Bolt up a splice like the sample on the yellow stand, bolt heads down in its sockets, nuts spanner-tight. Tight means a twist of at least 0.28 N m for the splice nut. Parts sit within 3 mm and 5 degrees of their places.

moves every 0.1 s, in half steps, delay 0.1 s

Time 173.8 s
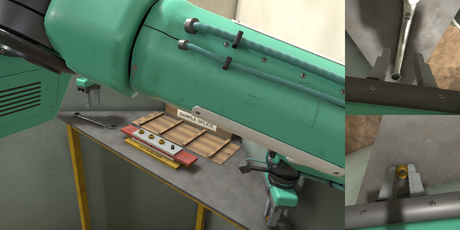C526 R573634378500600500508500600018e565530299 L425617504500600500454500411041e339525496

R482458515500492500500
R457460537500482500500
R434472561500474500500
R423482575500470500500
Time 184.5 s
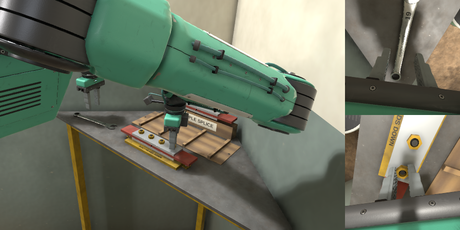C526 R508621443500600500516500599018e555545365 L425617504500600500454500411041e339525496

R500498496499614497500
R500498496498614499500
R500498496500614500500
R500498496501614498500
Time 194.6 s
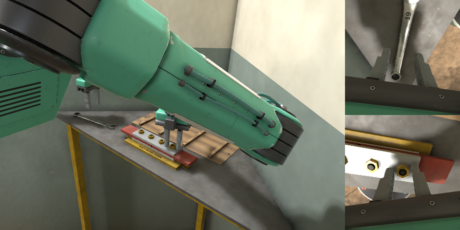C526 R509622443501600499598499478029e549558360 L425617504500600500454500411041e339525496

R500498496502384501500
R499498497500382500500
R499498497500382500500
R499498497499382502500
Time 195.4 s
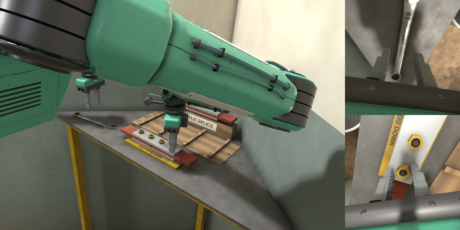C526 R509622443501600500505500600029e555544366 L425617504500600500454500411041e339525496

R499498497501382503500
R500498496499384502500
R501498498500392500486
R501498498500432500500
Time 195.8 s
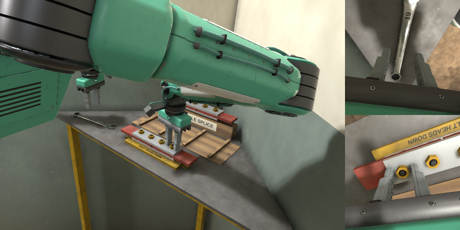C526 R509622443500600500427500569025e556538369 L425617504500600500454500411041e339525496

R499498497500474500500
hold
R499498497500508500495
R499498497500548500500
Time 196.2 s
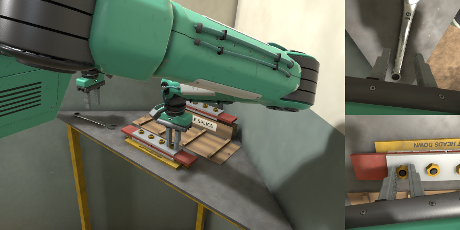C526 R509622443500600500415500552018e557536370 L425617504500600500454500411041e339525496

R499498497500592500500
R499498497500614500500
R500498496500618500500
R500498496501616498500
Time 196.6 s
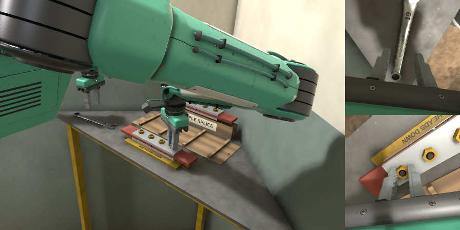C526 R508622443500600500466500594018e556540368 L425617504500600500454500411041e339525496

R500498496501616498500
R502498497500618500500
R500498496500618500500
R500498496500618500500
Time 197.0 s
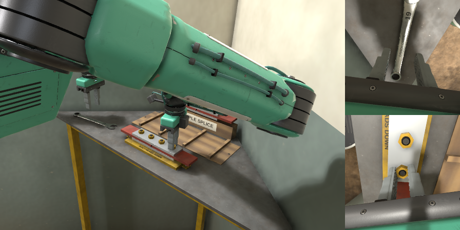C526 R509622443500600500550500586018e555546364 L425617504500600500454500411041e339525496

R500498496500616500500
R500498496498616499500
R500498496498618499500
R500498496500618500500
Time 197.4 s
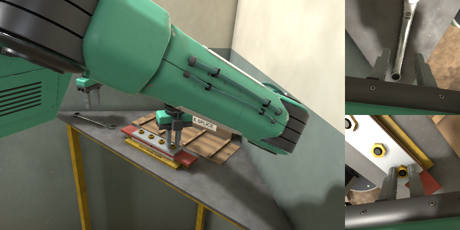C526 R509622443500600500596500528018e552553362 L425617504500600500454500411041e339525496

R500498496500616500500
R500498496500616500500
R500498496498618499500
R499498495498618499500
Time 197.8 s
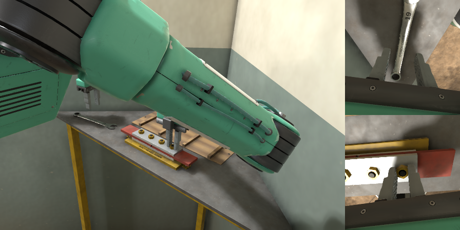C526 R509622443500600500576500436018e548561358 L425617504500600500454500411041e339525496

R499498495500616500500
R499498495500616500500
R499498497500618500500
R499498497498618499500
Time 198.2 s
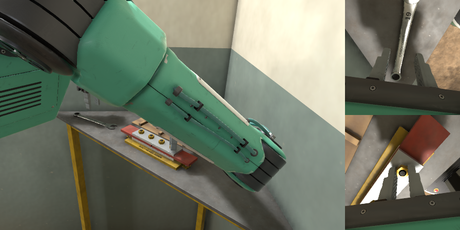C526 R509622443500600500500500400018e542569355 L425617504500600500454500411041e339525496

R499498497500618500500
R499498497500616500500
R499498497500608500500
R499498497500568500500
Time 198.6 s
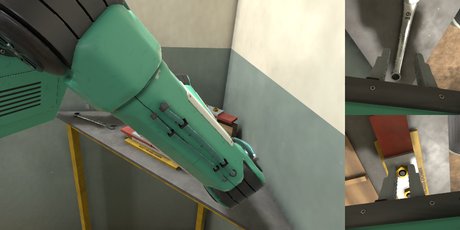C526 R509622443501600500424500435018e534578354 L425617504500600500454500411041e339525496

R499498497500526500500
hold
hold
R499498497500500500511 L499510497
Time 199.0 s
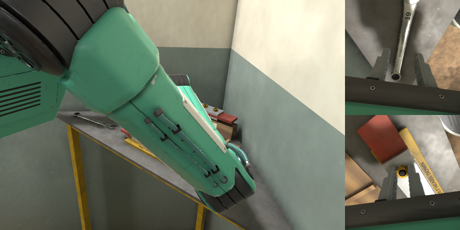C526 R509622443501600500412500453018e530581353 L425617504500600500454500411041e339525496

R499498497500492500500 L499526497
R499498497502452501500 L500540496
R501498498502408501500 L500546496
R502498497500386500500 L502548497
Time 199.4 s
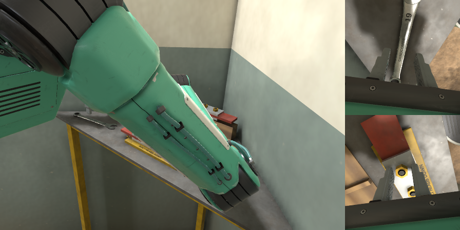C526 R508622443500600500426501433029e532580353 L425624504500600500454500411041e341527496

R502498497500382500500 L502546497
R499498497500384500500 L499536497
R499498497500384500500 L499524497
R499498497499382502500 L499512497
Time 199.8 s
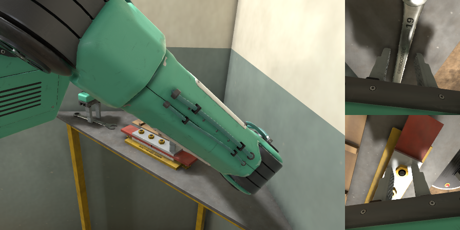C526 R509622443501600500504500400029e541571355 L425633504500600500454500411041e344532496

R502498497499382502500 L499502497500498500460
R501498498502384501500
R501498498502384501500
R499498497499384502500
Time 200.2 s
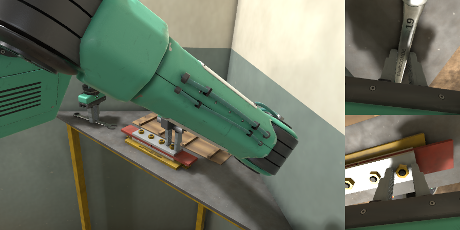C526 R509622443501600500579500439029e547562358 L425634504500600500455500411018e344533496

R499498497499382502500
R499498497502382501500
R502498497502382501500
R501498498500384500500
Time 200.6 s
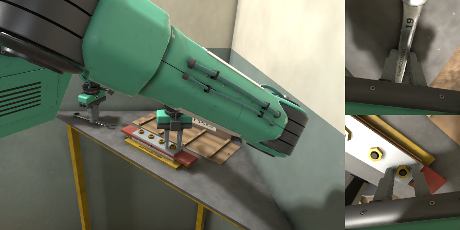C526 R509622443500600500598500521029e551554361 L425634504500600500455500411018e344533496

R501498498500382500500
R499498497499384502500
R499498497499384502500
R498498499501384503500
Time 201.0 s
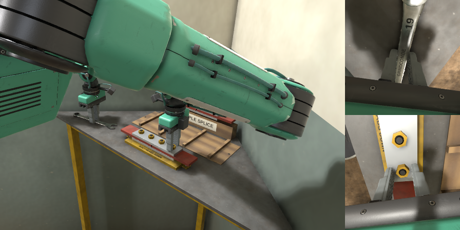C526 R509622443501600500556500583029e554547364 L425634504500600500455500411018e344533496

R499498497502382501500
R500498496500382500500
R499498497500382500500
R501498498500384500500
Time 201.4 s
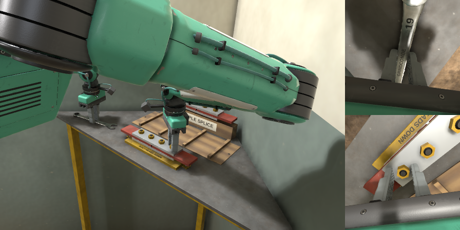C526 R509622443501600500462500593029e556541367 L425634504500600500455500411018e344533496

R501498498500392500486
R499498497499432502500
R499498497499474502500
hold
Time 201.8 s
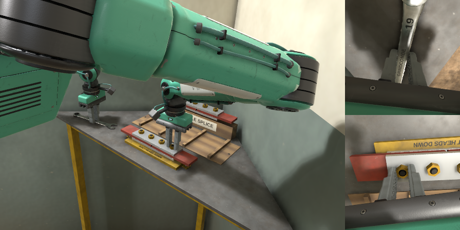C526 R509622443500600500415500553018e557536370 L425634504500600500455500411018e344533496

R500498496500508500500
R500498496500546500496
R499498497500586500500
R499498497500606500500
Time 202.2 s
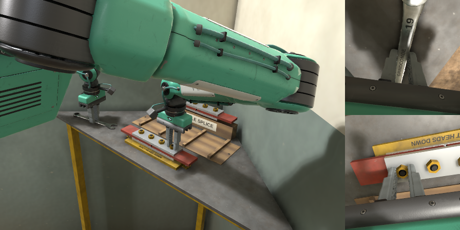C526 R509622443500600500429500570018e557537369 L425634504500600500455500411018e344533496

R500498496500610500500
R500498496500610500500
R500498496498610499500
R500498496498610499500
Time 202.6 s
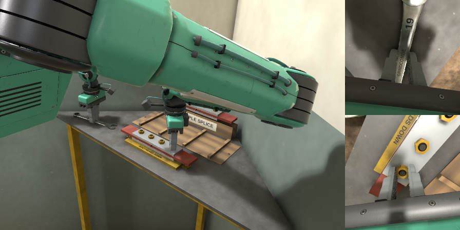C526 R509622443500600500502500600018e556543366 L425634504500600500455500411018e344533496

R500498496500610500500
R500498496500608500500
R500498496498608499500
R500498496498610499500
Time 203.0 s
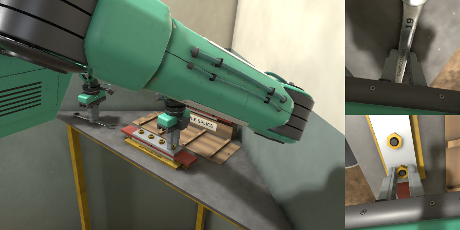C526 R509622443500600500574500567018e554549363 L425634504500600500455500411018e344533496

R500498496500610500500
R500498496500610500500
R500498496498610499500
R500498496498610499500
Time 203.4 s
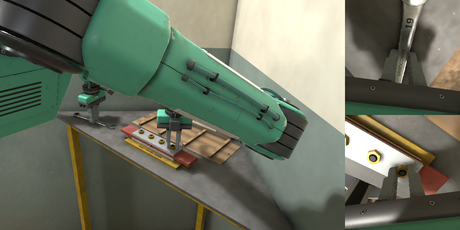C526 R509623443500600500600500492018e551556360 L425634504500600500455500411018e344533496

R500498496500610500500
R500498496500608500500
R500498496498610499500
R499498497498610499500
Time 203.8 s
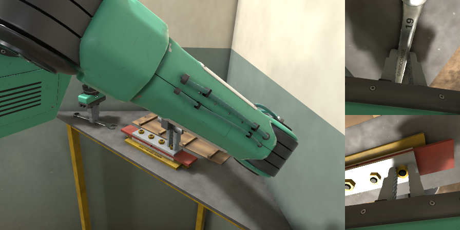C526 R509623443500600500570500429018e547563358 L425634504500600500455500411018e344533496

R499498497498602499500
R500498496500564500500
hold
hold
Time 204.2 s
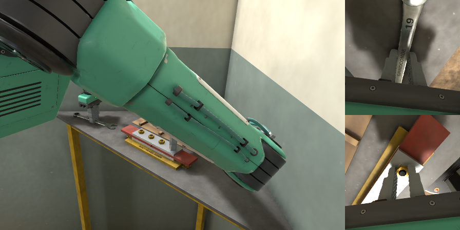C526 R509623443500600500508500400018e542569356 L425634504500600500455500411018e344533496

hold
R499498497500500500514 L505476496502504501500
R500494496 L512456495500510500500
R501476494500496500500 L539446493500528500500
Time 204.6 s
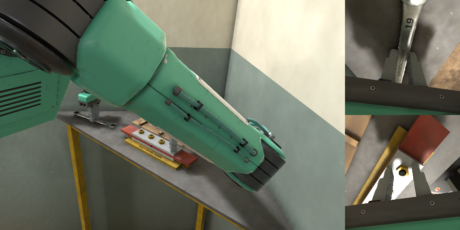C526 R509623443500600500508500400032e542569356 L426631504500600500453500412018e344532496

R505454491500486500500 L565450487500546500500e553486520
R516438477500458500500 L587462482500560500500
R526434460500428500500 L596474480500568500500
R531448447500408500500 L597480478500570500500
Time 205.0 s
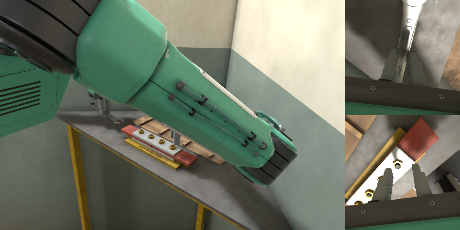C526 R510614441500600500523500403032e546565355 L438623502500600500429500430018e353529499

R534464443500398500500 L597480481501570498500
R535476441499394502500 L595480481501568498500
R535480441499392502500 L597480481501570498500
R534482443500392500500 L597482481500570500500
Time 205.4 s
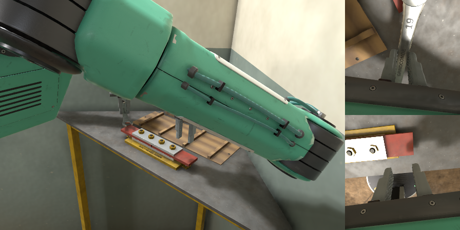C526 R518605428500600500587500451032e557554345 L461619497500600500402500481018e371530502

R534480443500392500500 L597482481500570500500
R535480441499392502500 L595482481500570500500
R535480441499394502500 L595480481501570498500
R534480443500394500500 L592484482501568498500
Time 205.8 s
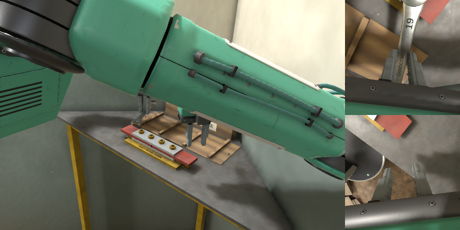C526 R526601416500600500596500529032e564543333 L482616493500600500406500533018e392530500

R533482445500394500500 L585494483500564500500
R527484453500410500500e513458454 L563514488500548500500
R521488464499432502500 L537530492501530498500
R509492480500460500500 L515532497501516498500
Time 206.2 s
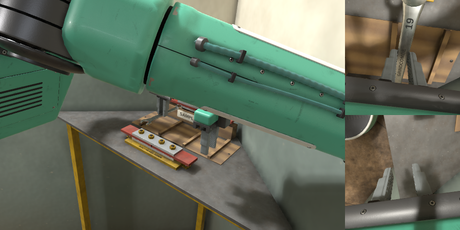C526 R533598405500600501554499584032e567534320 L499617490499600500427500568018e409530495

R499494495 L502524501
L496512500
hold
hold
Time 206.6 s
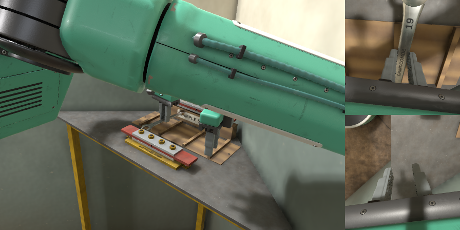C526 R533598403500600501544499590032e568531317 L500622490500600500430500571018e412533493

L498496499
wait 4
L496498500
R495498501 L493498500
hold
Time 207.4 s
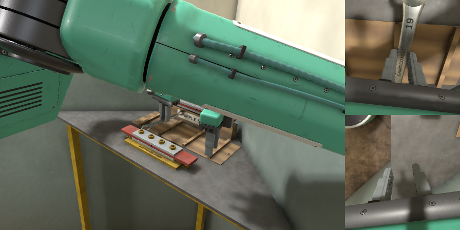C526 R533598403500600500544499590032e568531317 L500622490500600500430500571018e412533493

hold
hold
L493496491
L490496485
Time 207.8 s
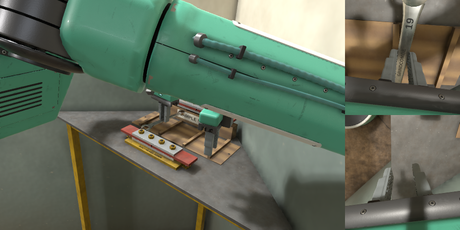C526 R533598403500600500544499590032e568531318 L500622490500600500430500571018e412533493

L489498484e499494502
L489498484
L492496490
L492498493
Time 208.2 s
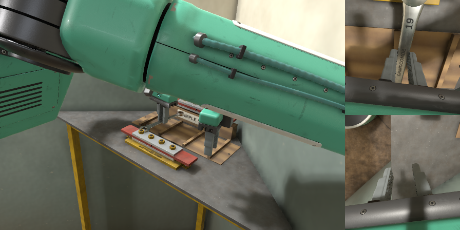C526 R533598403500600501544499590032e568531318 L498622487500600501430500571018e411532494

hold
hold
hold
L494496494
L491496488500502500500
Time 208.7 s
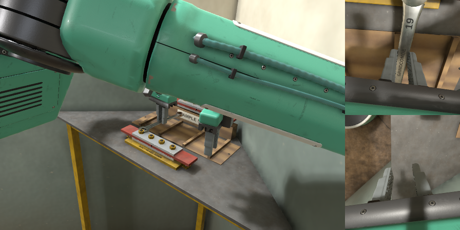C526 R533598403500600501544499590032e568531318 L497622486500600500430500571018e410532494

L489496487
L490498485500504500500
L500498484500514500500
L509498480500528500500
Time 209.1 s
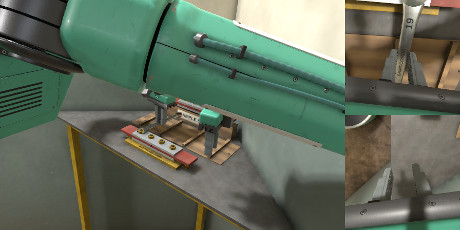C526 R533598403500600501544499590032e568531318 L496622484500600500430500572018e409532494

L515496479500534500500
L514496476500536500500
L512496475500536500500
L511496474498536499500
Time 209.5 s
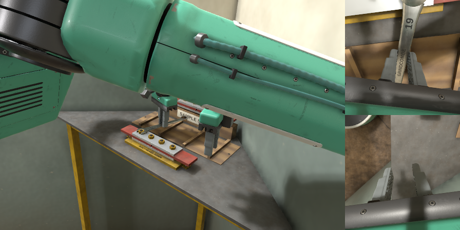C526 R533598403500600500544499590032e568531318 L499622479500600501448499585018e413532493

L509496473498536499500
L507496472498536499500
L504496474499532502500
L501496479499526502500
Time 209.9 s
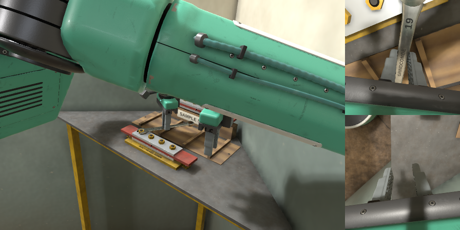C526 R533598404500600500544499590032e568531318 L502622474500600501470500595018e416532491

L498496487
L497496494498508499500
hold
hold
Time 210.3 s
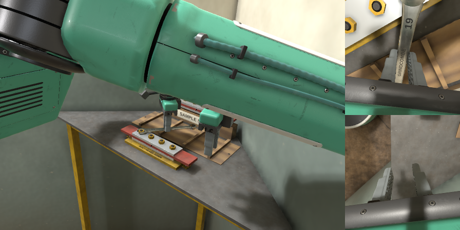C526 R533598404500600500544499590032e568531318 L503622472500600501480499598018e418532491

L495496501499498502500
L493496508499492502500
L500496512500492500500
L511498513500496500500
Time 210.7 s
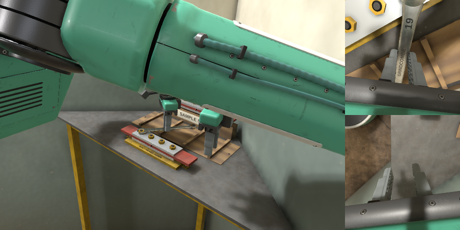C526 R533598403500600501544499590032e568531318 L503622472500600500477500597018e417532491

L522498518500498500500
L527498521500496500500
L520496521500484500500
L512496519501472498500
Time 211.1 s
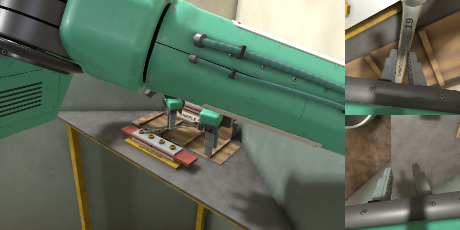C526 R533598403500600500544499590032e568531318 L507622476500600500474500596018e421533489

L503496518501466498500
L500496516501466498500
L496496514500466500500
L494496510500466500500
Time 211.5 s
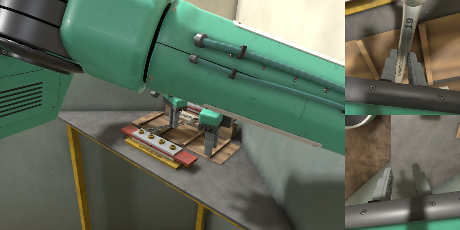C526 R533598403500600501544499590032e568531318 L509622480500600500455500590018e422533488

L490498508500466500500
L489498507500466500500
L487496506500472500500
L487496502500478500500
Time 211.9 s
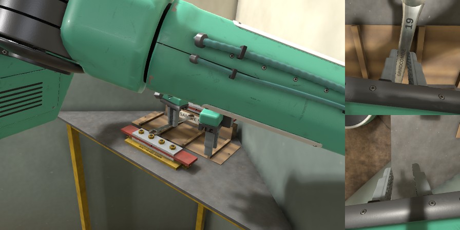C526 R533598403500600501544499590032e568531318 L508622482500600500432500573018e420534489

L493496500500488500500
hold
hold
hold
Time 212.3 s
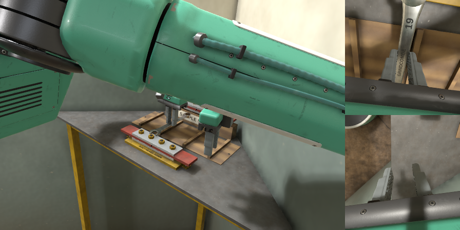C526 R533598403500600501544499590032e568531318 L507622483500600500425500566018e419534489

hold
L493496496
L491496492
L490498489
L491498488
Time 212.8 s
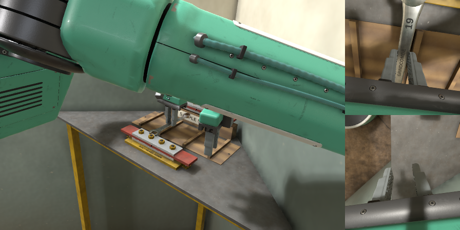C526 R533598403500600500544499590032e568531318 L506622482500600500425500566018e419533490

L493498489
hold
L492498493
L495496497500500500500
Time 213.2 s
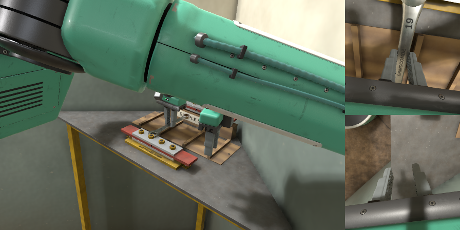C526 R533598404500600500544499590032e568531318 L506622480500600500424500565018e418534490

hold
hold
L492498490
L490496485
